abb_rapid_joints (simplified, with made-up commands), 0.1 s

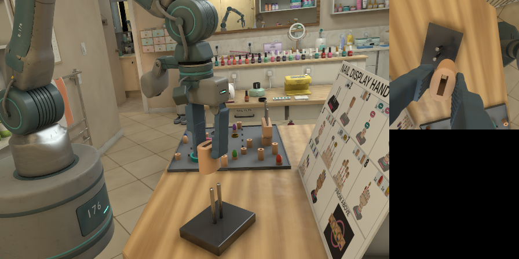R joints 10 20 107 0 54 -75, 520 -89 1043, -2 1 -100, -90 43 2, 33. Torso joints 190. Camera 688 -659 1291, -29 90 -33, 96 27 -10
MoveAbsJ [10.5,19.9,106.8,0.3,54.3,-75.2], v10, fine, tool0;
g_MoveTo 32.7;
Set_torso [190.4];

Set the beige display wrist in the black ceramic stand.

MoveAbsJ [11.5,20.8,105.5,0.3,54.7,-76.2], v60, fine, tool0;
g_MoveTo 0.0;
